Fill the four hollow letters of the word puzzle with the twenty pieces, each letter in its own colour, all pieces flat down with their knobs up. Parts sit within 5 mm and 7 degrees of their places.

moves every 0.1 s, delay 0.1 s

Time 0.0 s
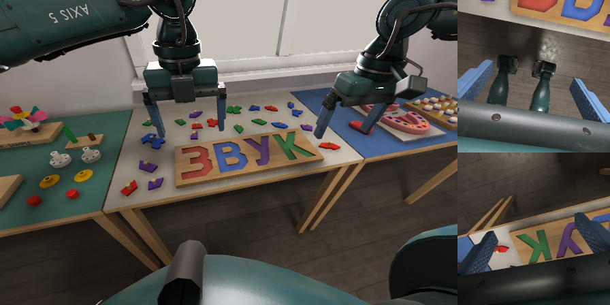C543 R563563331499600499402499481110e612498275 L480556325500600501598499518110e413515292

hold
B501499501
B504495503
B508490507
B513485511
B517481514
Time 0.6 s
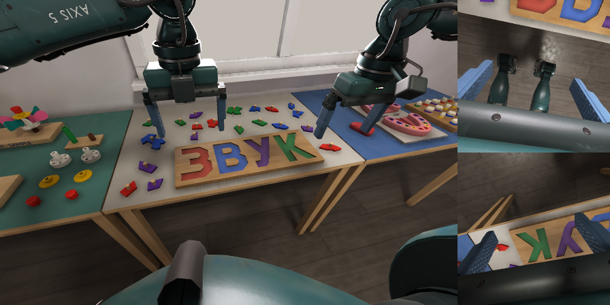C543 R564563331500600499402499481110e612498275 L480555325501600501598499518110e414516293

B521477516
B524473519
B527470522
B529468524
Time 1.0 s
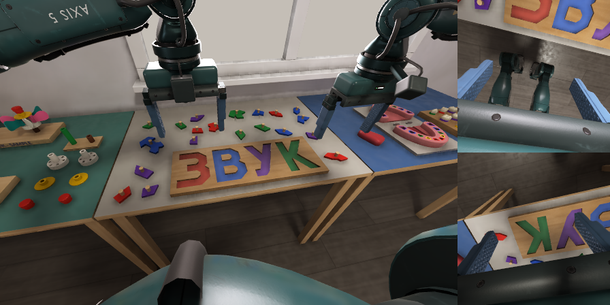C543 R563563331500600499402499481110e612498275 L480555325501600501598499518110e413516292

B531466525
B532464526
B532464526
B532464526
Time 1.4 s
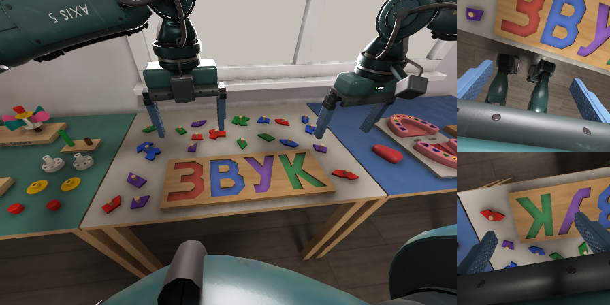C543 R563563331500600499402499481110e612497275 L480556325501600501598499518110e413516292

B532465526
B532465526
B530467524
B528469522
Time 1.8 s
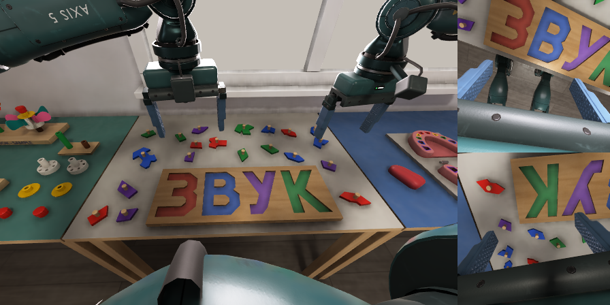C543 R563563331500600499402499481110e612497275 L480555325500600501598499518110e413515292

B524472520
B522475518
B518480515
B514484512
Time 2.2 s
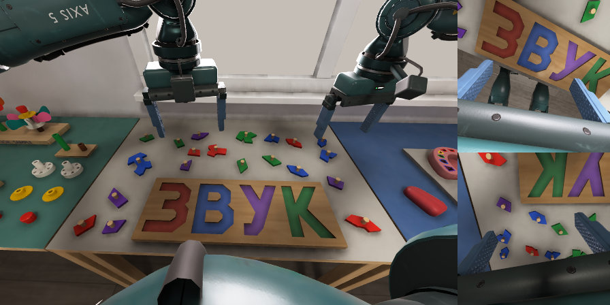C543 R563563331499600499402499481110e612497274 L480556325500600500598500518110e413515292

B510489508
B506493505
hold
hold
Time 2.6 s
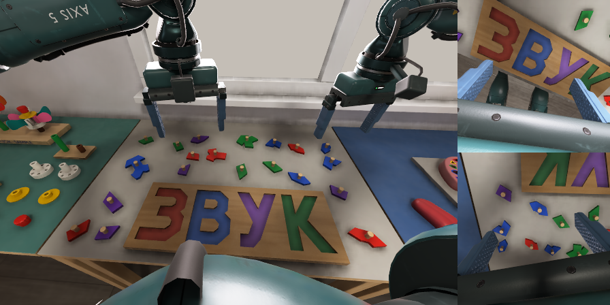C543 R563563331499600499402499481110e612497274 L480556325500600500598500518110e413515292

hold
R501500500
R506501499500501500500
R512501498500503500500
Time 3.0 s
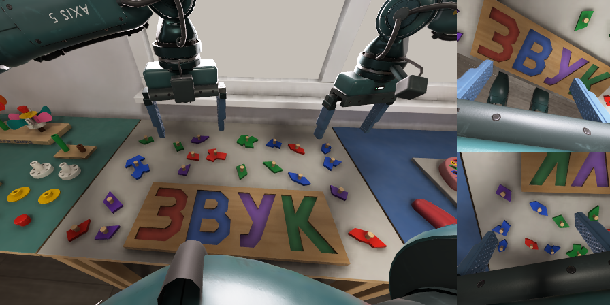C543 R564563331499600499402499481110e612498274 L480556325500600501598499518110e413515292

R519502496501505499500
R524504494501506499500
R527507492500506500500e516516483
R528511490500507500500
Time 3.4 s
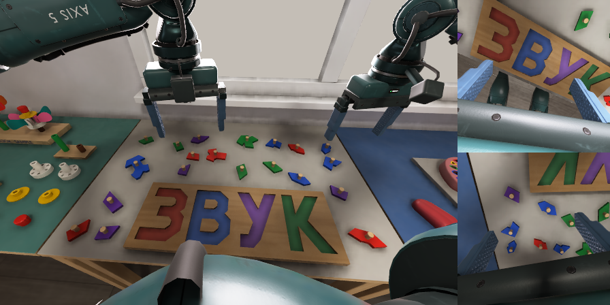C543 R571564330500600500401500488110e617502270 L480556325501600501598499518110e413515292

R527514489500507500500
R523518488499506501500
R517521488498504501500e516536489
R510524490498502501500e513539494
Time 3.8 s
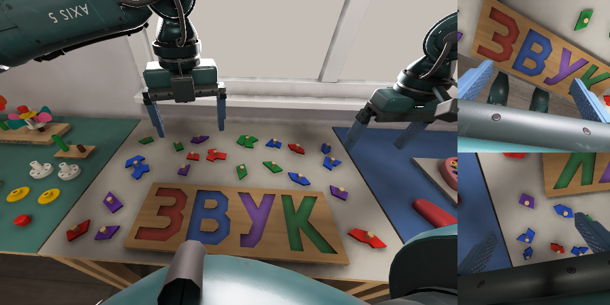C543 R582570325499600500400499497110e625514262 L480555325501600501598499518110e413515292

R502525492498501501500e509539500
R495525494498499501500e507541503
R489523496499497501500e504540509
R484520499500495500500e499537514
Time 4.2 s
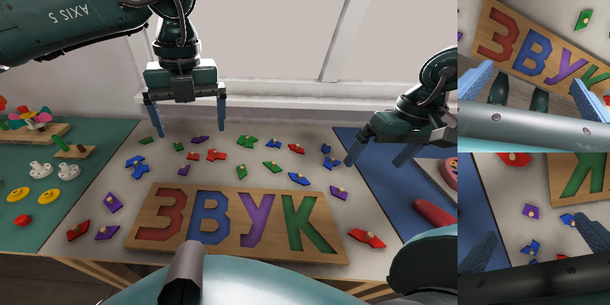C543 R584580321497600497400497499110e629531262 L480555325501600501598499518110e413516292

R480516502500494500500e497534518
R479513503500493499500e494528520
R479509504502493498500e492521520
R482506504502494498500e492517517
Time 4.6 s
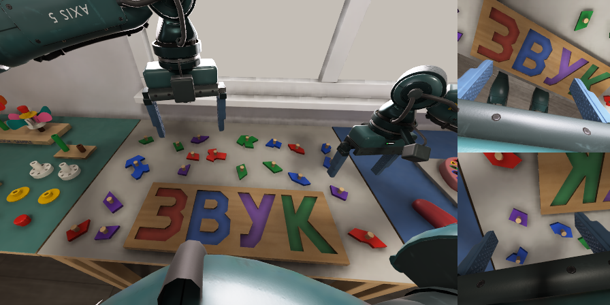C543 R576588322497600497401497490110e628545269 L480555325500600501598499518110e413515292

R485504503501495499500e493513514
R489502503501496499500e495506511
R493501502e497502507
R497500501501499500500e499501502
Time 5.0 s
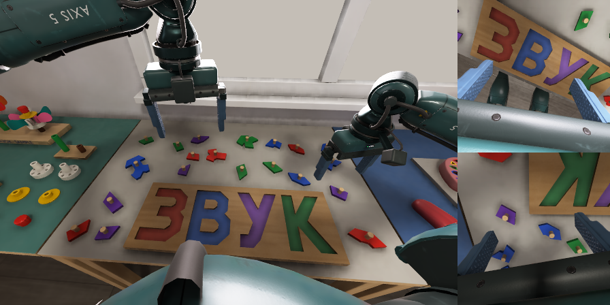C543 R569590323500600499402500482110e625551275 L480556325500600501598500518110e413516292

Re500502499
hold
hold
hold
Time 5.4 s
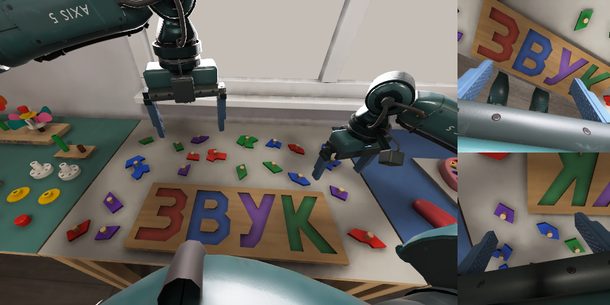C543 R569590323500600500402500481110e624552276 L480556325500600501598499518110e413516292

hold
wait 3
R502502504500502500460 L495502498500499500500
R505505510500504500460 L488505495500498500500
R511509522500509500460 L473510488500495500500
